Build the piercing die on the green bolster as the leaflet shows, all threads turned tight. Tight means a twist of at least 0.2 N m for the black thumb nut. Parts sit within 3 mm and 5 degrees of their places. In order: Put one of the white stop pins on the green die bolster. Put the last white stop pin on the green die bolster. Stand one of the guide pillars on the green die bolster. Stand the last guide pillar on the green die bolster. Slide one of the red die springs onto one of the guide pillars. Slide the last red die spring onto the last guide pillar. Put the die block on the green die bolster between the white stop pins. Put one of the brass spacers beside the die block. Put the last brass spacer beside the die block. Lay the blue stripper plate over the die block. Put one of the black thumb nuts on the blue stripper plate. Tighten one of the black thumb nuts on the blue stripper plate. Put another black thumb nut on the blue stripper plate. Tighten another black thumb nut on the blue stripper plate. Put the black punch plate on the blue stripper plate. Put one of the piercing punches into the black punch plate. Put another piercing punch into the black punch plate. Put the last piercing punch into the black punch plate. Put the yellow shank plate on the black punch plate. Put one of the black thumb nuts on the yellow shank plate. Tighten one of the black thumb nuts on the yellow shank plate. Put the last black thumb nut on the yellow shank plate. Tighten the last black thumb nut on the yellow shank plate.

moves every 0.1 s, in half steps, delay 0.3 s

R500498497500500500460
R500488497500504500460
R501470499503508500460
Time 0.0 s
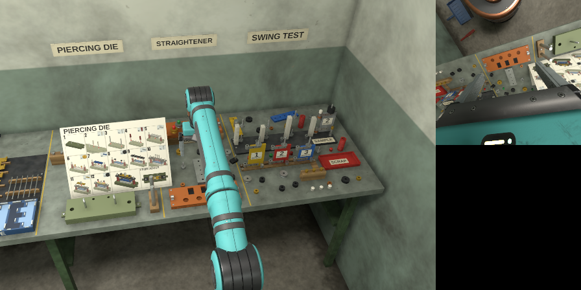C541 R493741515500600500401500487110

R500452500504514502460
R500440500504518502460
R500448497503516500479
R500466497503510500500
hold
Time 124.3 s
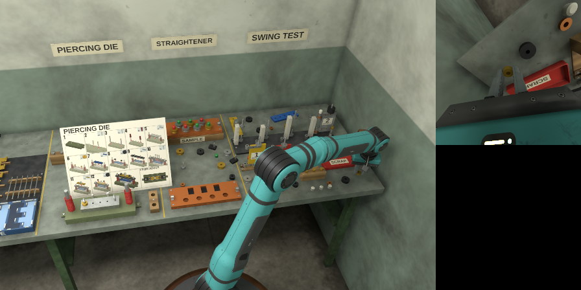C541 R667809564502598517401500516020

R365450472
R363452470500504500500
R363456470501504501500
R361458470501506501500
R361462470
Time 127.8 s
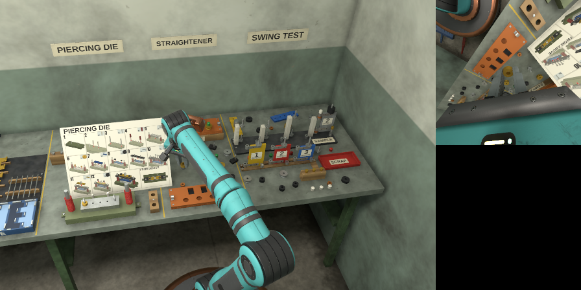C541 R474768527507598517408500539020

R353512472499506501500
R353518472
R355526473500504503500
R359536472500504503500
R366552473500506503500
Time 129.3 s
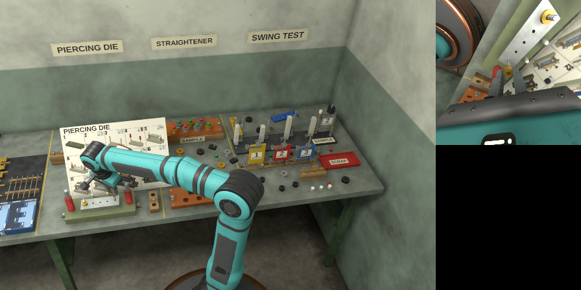C541 R408797515509598516412500548020

hold
hold
R503498500
R504498502
hold
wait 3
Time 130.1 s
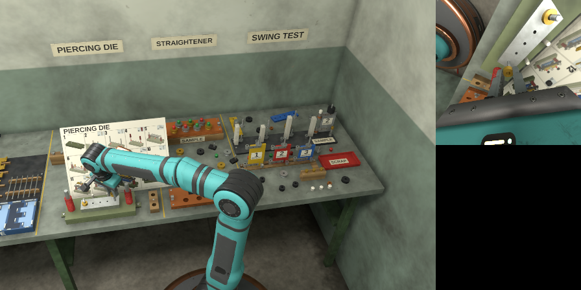C541 R408798516509598516412500548020

R503498500
R503500506
R503504506
R503508503
R503510500
R501512499
R501512499
R501514499
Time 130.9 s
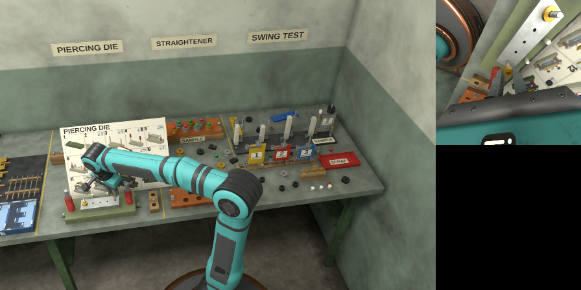C541 R409799517509598516412500548020

R501512499
R503512497
R501512499
hold
hold
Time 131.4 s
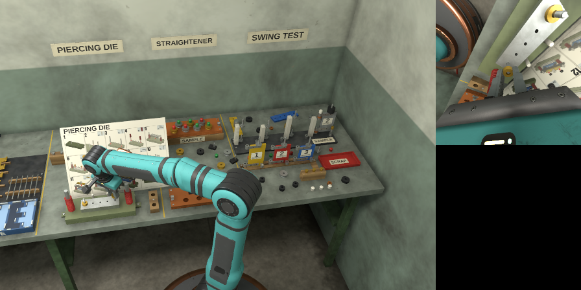C541 R409802517509598516412500548020

R501500499
hold
R503498497
R504498496
hold
R504500499
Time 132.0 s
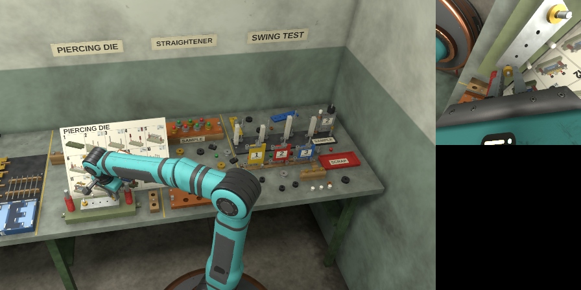C541 R409804517509598516412500548020

R504504499
R504510499
R503512497
R503514497
R503512497
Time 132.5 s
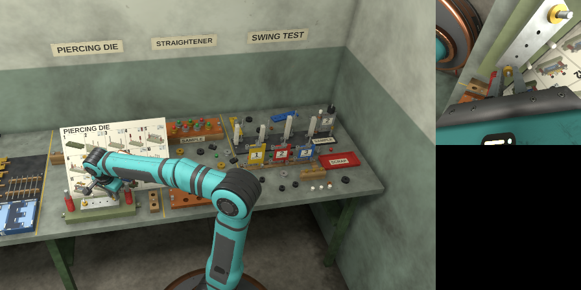C541 R409805517508598516412500548020

R503512497
R503510497
hold
hold
hold
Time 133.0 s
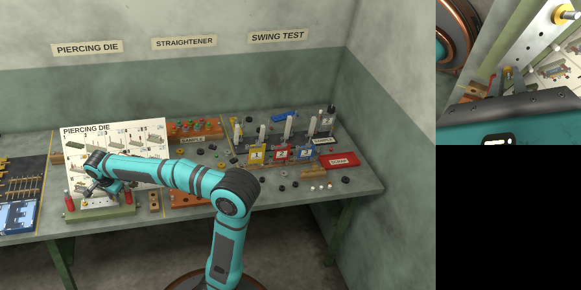C541 R409808517508598516412500548020

R503498497
R501498499499500501513
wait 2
R501496499
R501492499
R504470499
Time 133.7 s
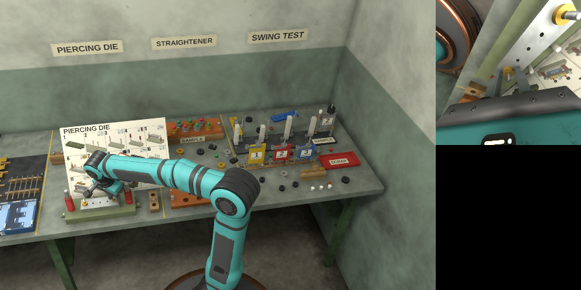C541 R409808517508598515412500548033

R504442499
R506410500501504499500
R508386503501506499500
R520374515501508499500
R538372528501508499500
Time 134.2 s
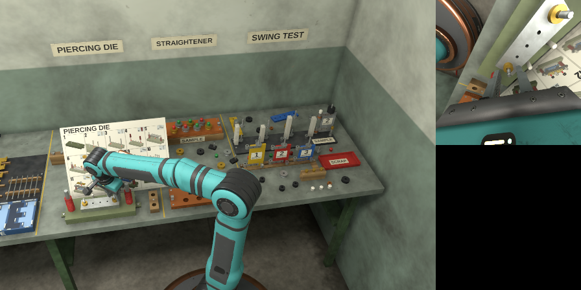C541 R409803517508599515412500548033

R561386547501510499500
R581404564501510499500
R596426577501510499500
R606444584501510499500
R611460590504510499500
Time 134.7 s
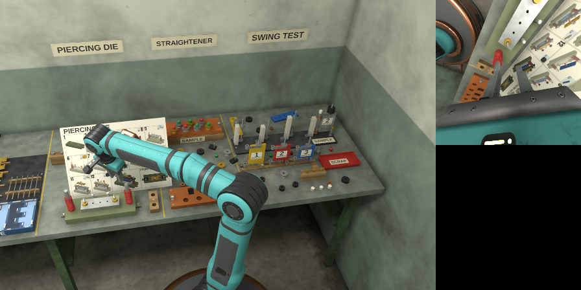C541 R415779522510598516415500553033

R616468591504510499500
R617476593504510499500
R618482594503510497500
R618490594503510497500
R618494594503510497527
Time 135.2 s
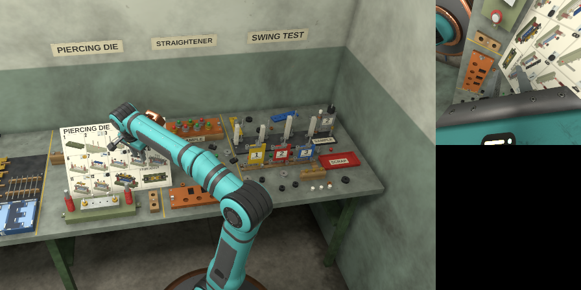C541 R436769539511598516419499559033

R618496594503510497500
R617498596503510497500
R617500596503510497500
R617502596503510497500
R618504594503510497500
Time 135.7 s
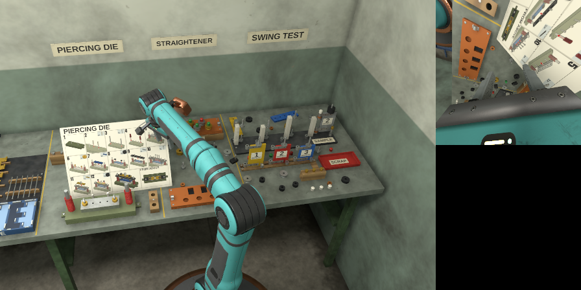C541 R460767559513598516423500564060

R617506596503510497500
R617506596503510497500
R617508596503510497500
R617510596503510497500
R618510594503510497500
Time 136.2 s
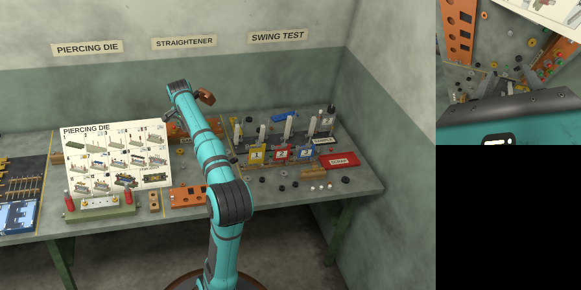C541 R483768578514598516428499569060

R617512593502510496500
R615514594502510496500
R615516594503510497500
R617516596503510497500
R617518596503510497500
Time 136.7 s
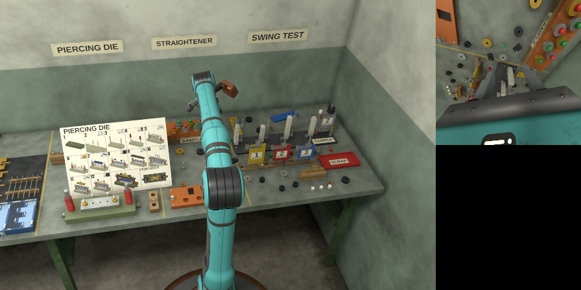C541 R506770597517597515433500574060

R617520596503510497500
R615520594503510497500
R615520594502510496500
R614522593502510496500
R614524593502510496500
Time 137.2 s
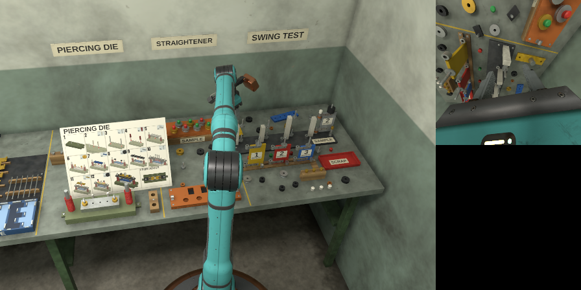C541 R530773616519597515438500579060

R614526593503510497500
R614526593503510497500
R613526591503510497500
R611528590503510497500
R611530590503510497500
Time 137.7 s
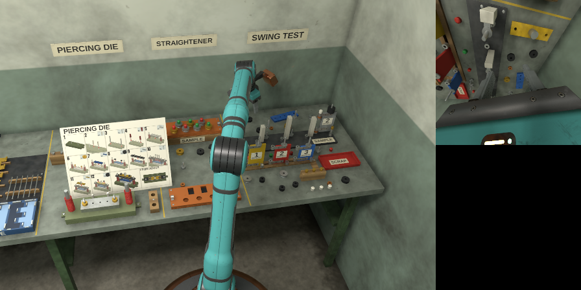C541 R553778636521597514444500583060

R609534590502510496500
R609536590502510496500
R607540588502510496500
R607548586503510497500
R603556584503510497500
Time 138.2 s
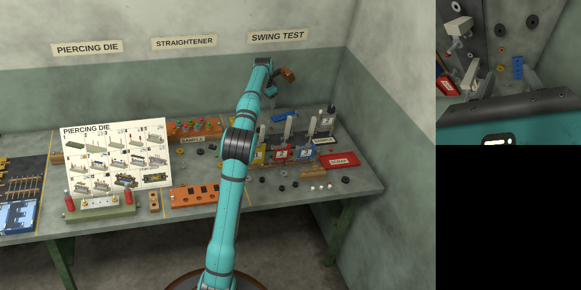C541 R576785654524596514450500587060

R595572575501510499500
R581586567500510497500
R557594545500508497500
R533588526503508497500
R514560509
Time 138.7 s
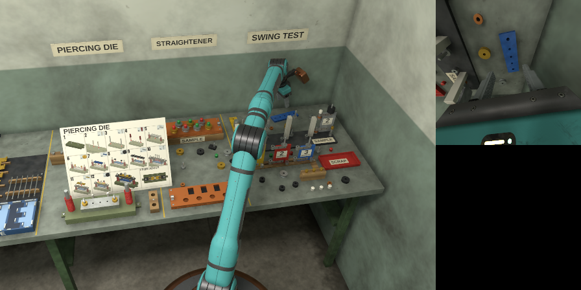C541 R597797672526596513456500590060

hold
hold
R499500499
hold
hold
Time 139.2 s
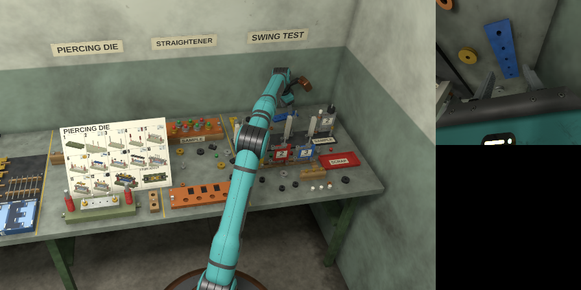C541 R603810676528595512460500592060

hold
hold
R494496497
hold
hold
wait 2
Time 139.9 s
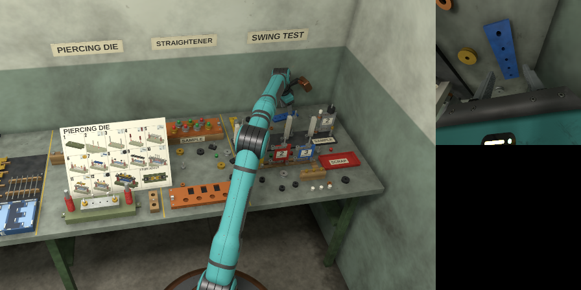C541 R603811676528595512460500592060

R496514496499500499500
R493532493
R493548493
R496548496
R497536497
R499520499
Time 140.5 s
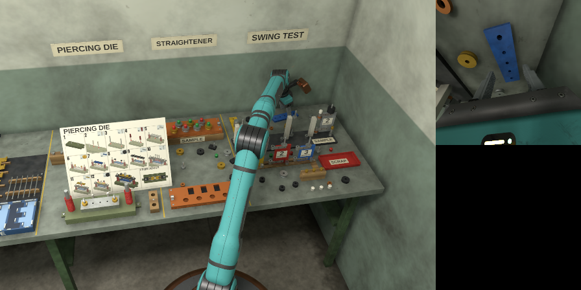C541 R602814676528595512460500592060

hold
hold
hold
R499496499500500500460
R499496499500500500460
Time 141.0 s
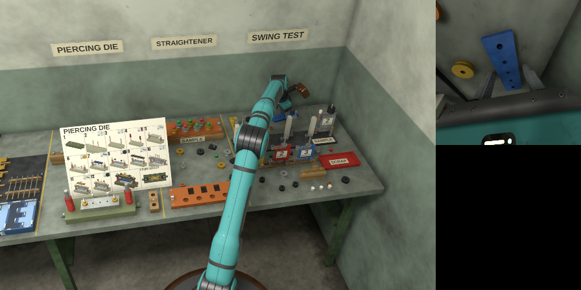C541 R602820676528595512460500592060

R499496499500500500460
R499496499500500500490
R499496499500500500490
R499496499500500500490
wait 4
R499464496500496500500
R499432496500490500500
R500390489501480499500
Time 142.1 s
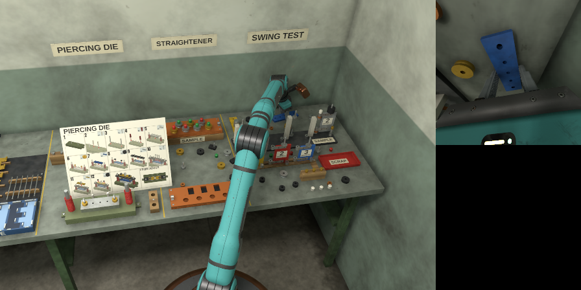C541 R602820676528595512460500592044

R499362479501470499500
R495354463501464499500
R486358447500462500500
R473372429500460500500
R459386414500460500500
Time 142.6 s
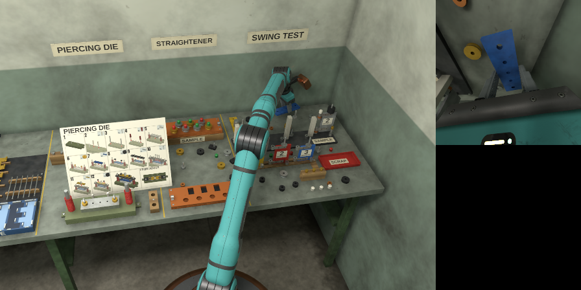C541 R602804674527595515449501586044

R447400401501460499500
R434414397503462500500
R424426392500462500500
R416438392500460500500
R409446391500460500500
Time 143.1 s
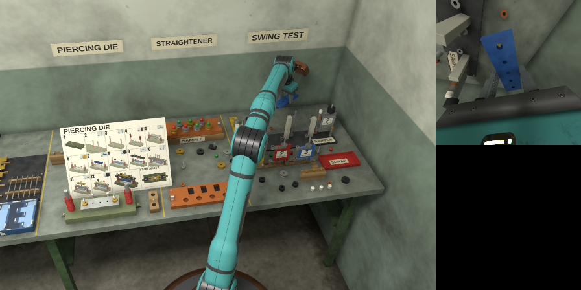C541 R595781659522595522427501569044

R403454391500460500500
R400458390499462501500
R399464392499462501500
R397468393500462503500
R393470395501460501500
